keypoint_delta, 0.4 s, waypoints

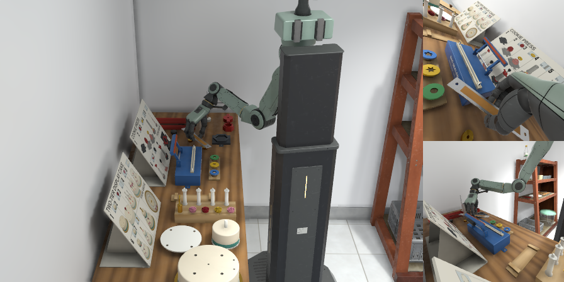R -76 1300 2443, -7 100 -4, -82 -8 -57, 27, tips 20 33 148, 30 79 150, 8 79 150, -14 52 68. Base. Camera 1388, 0 48 88, 100 0 0

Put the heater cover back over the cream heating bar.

R502467347473500480486498526t501511498i499494499m500494498r500499500 B500500500
